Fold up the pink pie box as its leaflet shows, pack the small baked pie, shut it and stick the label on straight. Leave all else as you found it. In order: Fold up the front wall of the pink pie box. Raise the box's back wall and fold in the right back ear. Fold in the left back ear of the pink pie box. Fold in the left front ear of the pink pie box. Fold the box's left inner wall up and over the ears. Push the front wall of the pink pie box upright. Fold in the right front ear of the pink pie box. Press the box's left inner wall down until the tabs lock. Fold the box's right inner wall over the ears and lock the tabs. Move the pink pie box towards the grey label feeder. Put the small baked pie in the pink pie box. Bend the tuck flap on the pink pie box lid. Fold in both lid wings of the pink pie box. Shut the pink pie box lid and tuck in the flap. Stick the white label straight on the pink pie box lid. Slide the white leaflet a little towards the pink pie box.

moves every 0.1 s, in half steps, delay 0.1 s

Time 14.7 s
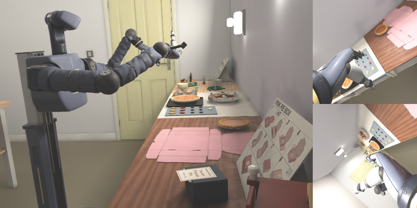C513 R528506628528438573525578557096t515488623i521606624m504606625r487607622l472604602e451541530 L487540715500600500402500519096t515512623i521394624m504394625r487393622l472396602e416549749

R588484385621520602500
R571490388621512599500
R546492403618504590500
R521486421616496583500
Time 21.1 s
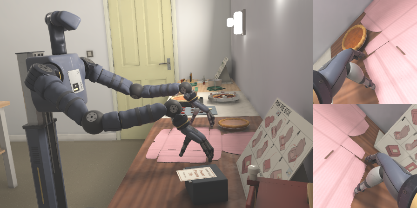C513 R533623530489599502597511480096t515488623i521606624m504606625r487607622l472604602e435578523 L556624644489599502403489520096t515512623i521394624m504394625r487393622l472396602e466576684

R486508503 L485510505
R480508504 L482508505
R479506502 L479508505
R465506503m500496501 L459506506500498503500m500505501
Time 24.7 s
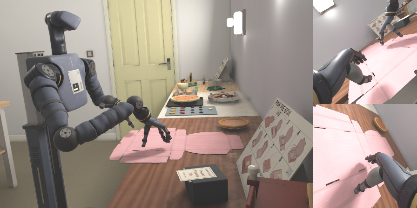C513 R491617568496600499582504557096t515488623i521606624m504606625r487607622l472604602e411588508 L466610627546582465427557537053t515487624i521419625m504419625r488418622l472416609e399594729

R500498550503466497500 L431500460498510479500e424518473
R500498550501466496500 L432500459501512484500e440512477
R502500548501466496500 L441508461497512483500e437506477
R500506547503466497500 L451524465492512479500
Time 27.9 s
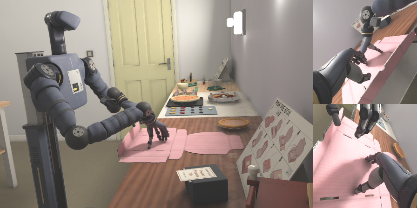C513 R491625587501600502548498588096t516486621i521606624m506605626r487607622l472604602e419591518 L469605609530593477428538558046t514480624i521419625m504419625r488418622l472416609e426602708

R509420473510502495500t498502502m499501499 L518492498506488497500t501507500
R512440451519504488500t500502502m498502499 L515496498506486497500
R517464434526504483500t501502501m498502499 L518498498506486497500
R521480427528504482500 L520498496506486497500
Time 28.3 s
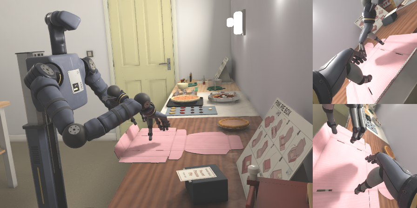C513 R494611580508599512549486586096t514487623i521606624m505605626r487607622l472604602e418587513 L473603609533593483424537553053t515487624i521419625m504419625r488418622l472416609e429603703

R523488428529506481500 L521502498507486498500
R523490431530506482500 L521508498507488501500
R522488433529504483500m500501500 L518512498506490503500
R523488431528504482500 L517518497506490505500
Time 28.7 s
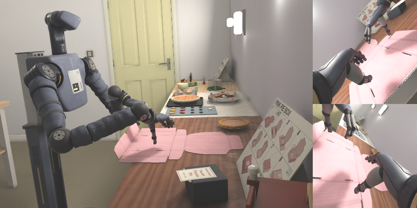C513 R499607565522592533548461578096t515488623i521606624m504606626r487607622l472604602e407589506 L478604608534593490419535547053t515487624i521419625m504419625r488418622l472416609e431605696

R523490431529506481500 L513526498505492510500
R522490433529506481500 L511530500505496513500e508498494
R520488434529504481500 L507532501503498514500
R523488434528504482500 L506532500502500515500
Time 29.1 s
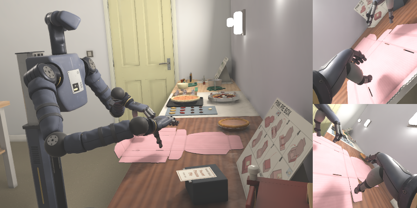C513 R505604550536578551543438565096t515488623i521606624m504607626r487607622l472604602e402593507 L480609608527596495415527545053t515487624i521419625m504419625r488418622l472416609e433606693

R523490434528504482500 L504532498502500515500
R523490434529504481500 L504530498502500513500
R519492447524504486500 L503524500502500510500
R510496474511502494500 L501514501
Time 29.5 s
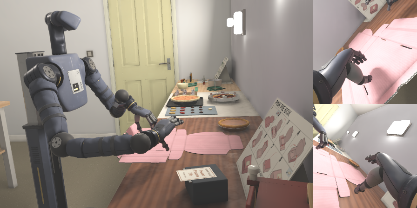C513 R510601536548560565535420548096t515488623i521606624m504607626r487607622l472604602e405595512 L481616608517599497412516545053t515487624i521419625m504419625r488418622l472416609e433606692

hold
L499500501500500500500
hold
R499504499t500512501i500493501m500492499r500493500l500495503 L500502500t500508500i500493500m500493500r500493500l500494500
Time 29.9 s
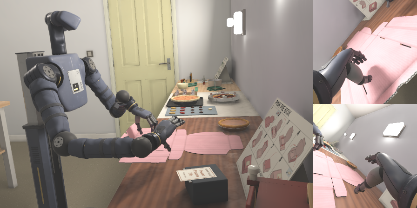C513 R511600535549557566534418546096t515488623i521606624m504607626r487607622l472604602e408595513 L481617608516599497412515545053t515487624i521419625m504419625r488418622l472416609e433606692

R496510499t500516501i500488501m500488499r500488500l500491505 L499508501500500503500t500516500i500484500m500484500r500485500l500487497
R496514499t500514501i500487501m500488500r500488500l501491504 L497514503t500522499i500478499m500478500r500478500l500483493
R494516500t500512500i500488500m500487500r500488500l501490504 L497514503t500517499i500484499m500483500r500486500l500490495
R494516500t499513500i500489500m500487500r500488500l500492503 L499514504500502503500i500492499r500492499l500493496
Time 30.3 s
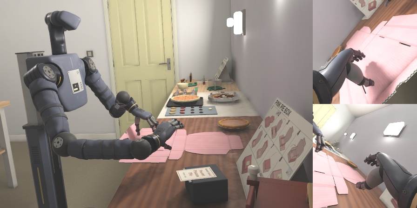C513 R510602534549557566534418546074t516504625i521592626m504594625r488594622l472595607e407595513 L480619608514599497412514545093t515507624i521398625m504399625r487398622l473401605e432606693

R496516499500502500500i500489500m500488500r500488500l500490502 L499514504m500497500r500496500
R496516499t500504500i500496500m500495500r500494500l500494500 L497514503500500503500t500501500r500497500l499495497
R496516499t500502500i500495500m500495500r500495500l500496500 L497514503r500499500
R496516499i500498500m500499500r500496500l500496500 L497514503500500497500
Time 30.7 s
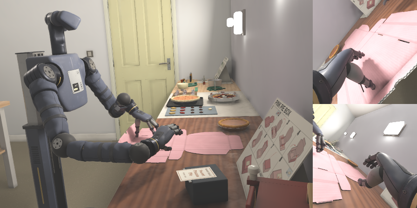C513 R509606534549557566535418546051t515515625i521581626m504581625r488581622l473584609e406596514 L480622609512599497412512545096t515512623i521395625m504394625r487393622l473399604e431606694

R494516500t501511498i500493499m500497499r500497500 L496514502498500485500
R494516500t500502500i500498500m500499500 L494512500496500475500
R494516500t501509499i500494499m500496500 L493510502496500472500
R496516499t500495501i500502501m500499501 L493508502496500472500
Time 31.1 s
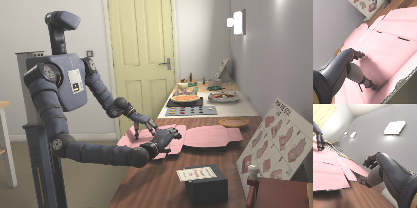C513 R508609534549557566535418546042t515520624i521576625m504578625r488578622l473580609e405597515 L480625609524597496414524545096t515513623i521395625m504394625r487393622l473399604e426607697

R496516499i500502500 L493506502496500472500e471502522
R499512510 L496506502496500477500t501498501
R505506532 L499506501
R508502551e493514513 L501506501498500496500
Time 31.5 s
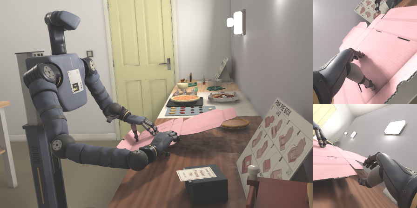C513 R507612536549557566535418546045t515517625i521577625m504577626r488578622l473580609e405598516 L479625609541591493419539544096t514513623i521395625m504394625r487393622l473399604e421608700

R509500558e492514514
R507500545e496510513
R505500521 Lt502497501
R502502507
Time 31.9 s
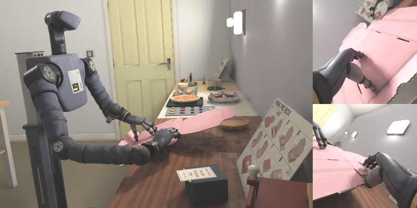C513 R509612546549557565535418546046t514516625i521577625m504577626r488578622l473580609e404601519 L478625610541591493420540544096t513516621i521395625m504394625r487393622l473399604e420608701

Rt501501500 Lt504493503m501499500
Lt505492503
R502502504497500503500t501506500i500495500m500495500r500495500l500496500 L506506500502500504500t505491503
R506500508490496507500 L510510498503500514500t506490503
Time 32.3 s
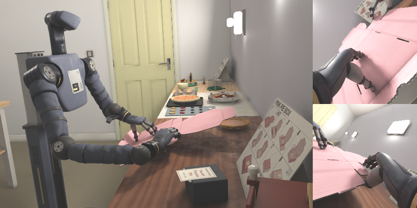C513 R509612546549558565535418546046t514516624i521577625m504577626r488578622l473580609e404601519 L478625610541591493420539545096t513516621i521395625m504393625r487393622l473399604e420608701

R510500512485492510500i500495500m500494500r500495500l500496500 L514512497502500521500t505490503m500501500
R512500511482492511500t501500500i500496500m500494500r500495500l500496500 L513516498502498524500t505490504
R510500510482492511500i500496500m500494500r500495500l500496500 L513520498502498527500t504489504m500503501
R510500510482492511500i500496500m500494500r500495500l500496500 L511522500504500528500
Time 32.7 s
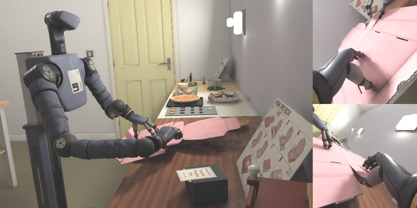C513 R510612548541568561537427557035t514520625i521570625m504569626r488571622l472574609e407597516 L479625609526596495414525545096t514515622i521395625m504391624r487393622l473399604e424607698

R510500510482492511500i500496500m500494500r500495500l500496500 L510522501505500527500t505488504m500504502
R510498510483492512500i500496500m500494500r500495500l500495500 L508524500504500525500t505488504
R510498507482490513500i500496500m500494500r500495500l500495500 L508524500504500525500t505487504m500505502
R510498507481490512500i500496500m500494500r500495500l500494500 L507526501505498527500
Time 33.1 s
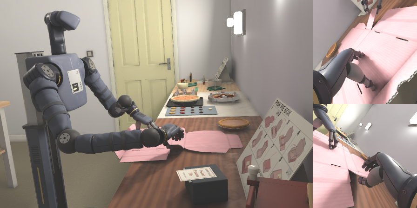C513 R511612550531579553539439569029t515519625i521565625m504561626r488564622l472568610e412593514 L480626609507600498412507546096t515515622i521395625m504392625r487393622l473399604e430606694

R510494510481490512500i500495500m500494500r500495500l500494500 L506526500504498523500t505486504
R509492517478490512500i500495500m500494500r500494500l500494500 L500528503503500514500t503489503m500508503
R508488521474488511500i500495500m500494499r500494500l500494500 Lt501494501m500508503
R506488522472486512500i500495500r500494500l500494500 Lt500497501m500509504
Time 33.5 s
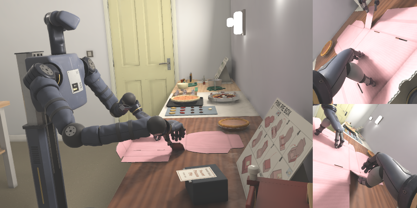C513 R512611553520589541537454581022t515519625i521559625m504553626r488557622l472561610e418587512 L481625609499600498411500546096t519506625i521395625m504390624r487393622l473398604e434605692

R508486524472486512500i500495500r500495500l500494500 Lt499498500m500510503
R510486528474488511500i500495500l501495500 Lt499499500m500511503
R510488531474488511500t500506500i500497500r500497500l501496500 Lt498500500m501511504
R510492531472488510500t500510499i500499499r500496500l500496500 Lt498501500m501511504
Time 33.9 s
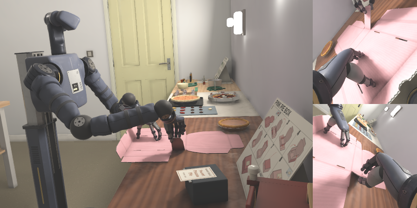C513 R512608558508597523532475592018t515519625i521553626m504550625r488551622l472553610e426579513 L481625609500600498411501546096t518507624i521395625m504391624r487393622l473398604e433605692

R510494531471486508500t500515497i500497498m500498499 Lt497501500m501512504
R508496532472486510500t501517496i500495497m500497498 Lt497502499
R510496528478490506500 Lt496503499
R506498514489496503500t500512497i499495499m500495499r501497498l501499499 Lt496503499m500512504
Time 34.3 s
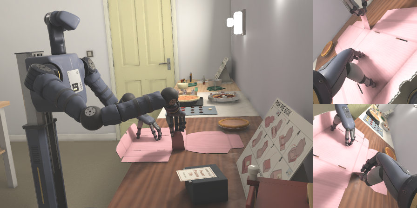C513 R513606564501600503523497597002t516532623i521549623m504549624r487549623l472550610e435573519 L481625609501600498411501546096t518508624i521395625m504391625r487393622l473398604e433606692

Rr501496498 Lt496503499m500513504
Rt500511497i500496499m500494498l500499500 Lt495504498
R506502500t500512497i500495499m501494498 Lt496504498m501513503
Rt501513496m501494498
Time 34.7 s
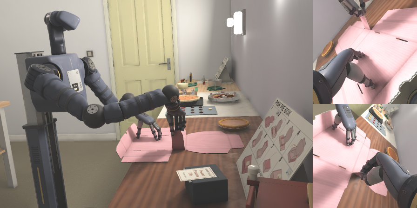C513 R513606564500600500522500598000t516532623i521546623m504547625r488549622l472549609e437571520 L481625609501600498411502546096t514512623i521395625m504392625r487393622l473398603e433606692

R503500506497498500500t501514496 Lt500501500m501514503
R499500516493492502500r500498499 Lt502499501
R487500526492490503500
R467502530489492503500e494502492 Lm500514503
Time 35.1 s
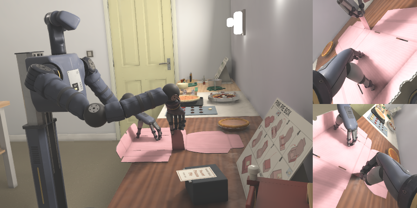C513 R513605567500600497518503598000t516532624i521546624m505547625r488548622l472549609e438570521 L481625609501600498411502546096t514513623i521395625m504392625r487393622l473398603e433606692

R453510530490496502500e482512481 Lt502499501m500514503
R445520530493498502500
R445534533t500513496i499494498r500499500 Lm499509503
R449554534 Lm499506503
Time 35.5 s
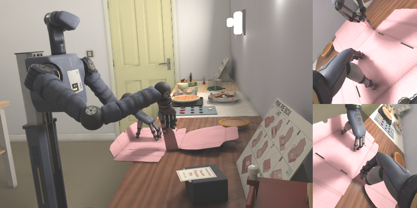C513 R502607573500600490515510598000t516533623i521547624m505545624r488547621l472549609e435572519 L481625609501600498411502546096t516512623i521395625m505400625r487393622l473398603e433606692

R459572530i499492497m500497499 Lt499500500m499503503
R477586519i500492497r500499499 Lm498502503
R493586507499500507500 Lm498502502
R506574497501498514500 L503532503m497503502
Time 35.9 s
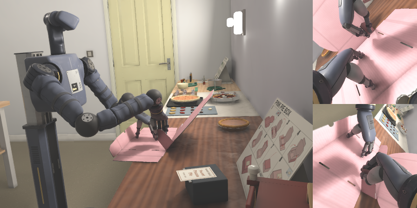C513 R494617581500599489515511598000t516536622i521554627m504544624r488545621l472549609e430579518 L480625609501600498412502547096t515512623i521395625m505395626r487393622l472397603e433606692

R510556495505496518500
R510544495505496518500
R508534497503498514500 Lm499509503
R505534494 Lm499511503
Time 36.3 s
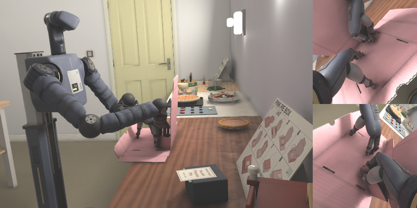C513 R494625581489599491511510599000t519535623i521551626m505542623r488545620l472549609e432582523 L480625608501600498411502546096t515511623i521395625m503390625r487393622l472397603e433606692

Lt500502499
Lt500503499m500513502
Lm500514502
hold
Lm500515503
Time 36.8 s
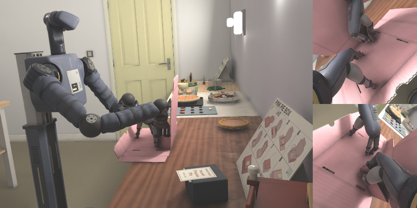C513 R494625581488599492511509599000t519534623i521550625m505542623r488545620l472549609e432581524 L481625609501600498411502546096t515512623i521395625m504390624r487393622l472397603e433606692

L502510507t500489502i500508501m500515502r500508500l500506503
L502470510t500484501i500512501m500517501r500512500l500510505
L508432515503500511500m500515501r500511500l500511505e542478490
L516410518502504507500t499490499i500506498m500511499r500511500l500511503e551468492
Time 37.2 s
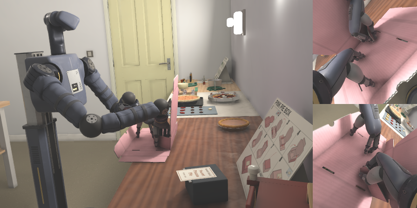C513 R494625581488599492511509599000t519534623i521550625m505542623r488545620l472549609e433582524 L480623610497600500411498546084t516502625i521404627m504402626r487401622l473404607e435605692

R501532493 L529426530500510506500t499488500i500507499m500512500r500512500l500512501
L552460553496522504500t500487500i500511500m500512500r500512500l500511500
L569488572493530505500t500489500i500512500m500512500r500512500l500503499
R501532493497498503500 L577500579493534505500t500497500i500511500m500505500r500505500l500503500
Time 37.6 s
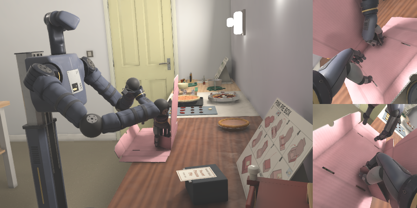C513 R494625581488599492511509599000t519534623i521550625m505542623r488545620l472549609e433581524 L486608617494600499416496554056t515487624i521415625m504417625r488416622l473420609e443598696

R501532493 L578502578493534505500t500498500i500505500m500505500r500505500
L575504575492532503500t500497500i500502500m500502500r500503500
L575506572492532503500t501482497i500508499m500506499l500501500
L576506571493534502500t500498500i500502500m500501500
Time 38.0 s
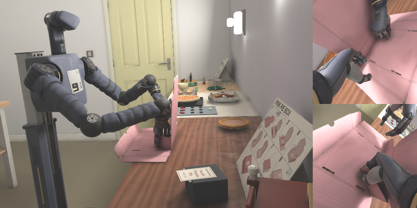C513 R494625581488599492511509599000t519534623i521549625m505542623r488545620l472549609e433581524 L501607634491599495432497573042t515482624i521425626m504424625r488424622l473422609e443590710

L580512555496528502500t500504500i500499500
L586524528496518502500
L575546504499510501500
L546576494500504500500
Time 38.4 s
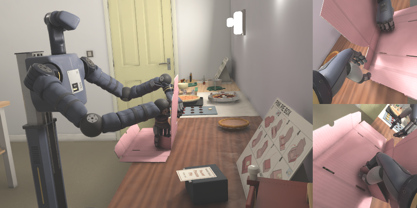C513 R494625581488599492511509599000t519534623i521549625m505542623r488545620l472549609e433581524 L518609646488599493448500585038t515479624i521426625m504426625r488425622l473423609e449584710

L503580494501506499500
L459548500500514497500
L433514498498520496500
L426504491498524496500
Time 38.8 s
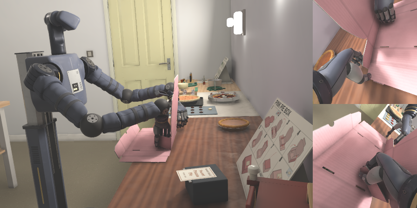C513 R494625581488599492511509599000t519534623i521549625m505542623r488545620l472549609e433581524 L519622646489599493454501589040t515480624i521426625m504426625r488425622l473423609e448588707

L427504479500524497500
L432504464498522496500
L439504448494516495500
L451504438490504490500i501501500
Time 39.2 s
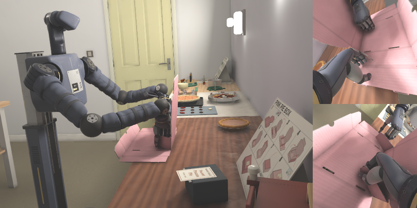C513 R494625581488599492511509599000t519534623i521549625m505542623r488545620l472549609e433581524 L503622642492599494470504595040t515480624i521425625m504426625r488425622l473423609e440591713

L465504429487494485500
L480504424488490483500
L496504419492486485500
L510504419497482486500i499500500
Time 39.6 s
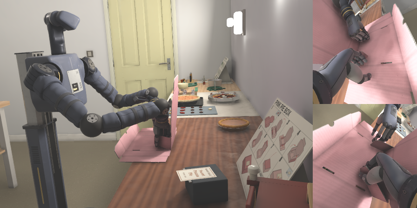C513 R494625581488599492511509599000t519534623i521549625m505542623r488545620l472549609e433581524 L494622627502599485470515594039t515480624i522426625m504426625r488425622l473423609e434597711

L520504420501478487500e503534432
L527504424507474487500e508532420
L521490445508476491500
L495460485
